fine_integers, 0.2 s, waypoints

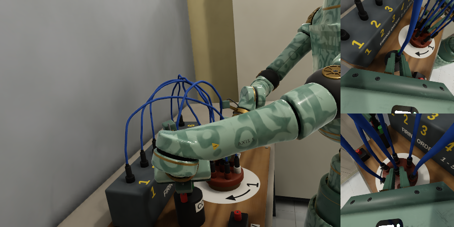R 458 238 897, 46 57 -68, 78 -63 0, 13. L 541 422 932, 13 -71 -70, -99 -16 -2, 13. Base. Camera 412 959 1266, 25 -93 -29, -97 -22 -14
45824,23778,89705,-23455,-11222,-10302,1323,54061,42196,93197,19106,-16319,8255,1312,0,0,0

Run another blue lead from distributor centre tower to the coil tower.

45876,23810,88849,-23808,-11409,-9757,3,54038,42122,92321,19174,-16371,7880,30,30,84,2
